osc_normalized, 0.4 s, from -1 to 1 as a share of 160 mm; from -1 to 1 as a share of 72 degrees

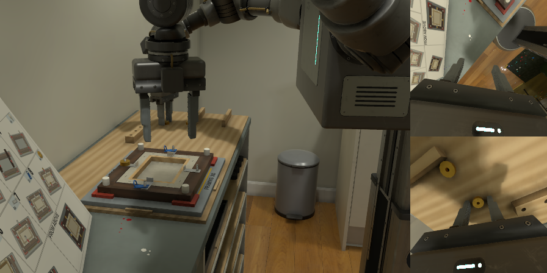R 516 -530 23, 0 0 -100, 39 92 0, 38. L 396 250 236, 0 0 -100, -96 -28 0, 64. Base. Camera 300 968 472, 5 -95 -32, -100 -5 1

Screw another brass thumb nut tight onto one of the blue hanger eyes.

[0.001, -0.002, -0.003, -0.004, 0.000, 0.000, 1.00, 0.000, 0.000, 0.000, 0.000, 0.000, 0.000, -0.16, 0.000, 0.000, 0.000]
